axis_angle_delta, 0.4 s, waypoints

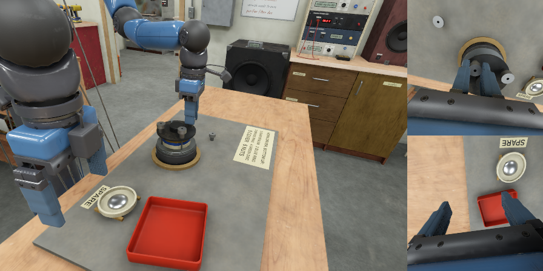R 439 -465 1028, 0 0 -100, 0 100 0, 94. L 531 -99 988, 0 0 -100, -4 -100 0, 23. Base. Camera 655 -673 1287, -12 84 -52, 98 18 7

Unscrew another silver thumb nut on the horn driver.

right position: 0.0 0.0 0.0
left position: 0.0 0.0 0.1; rotation: 0.00 0.00 1.00 53.7; gripper: 0.0
base: 0.0 0.0 0.0
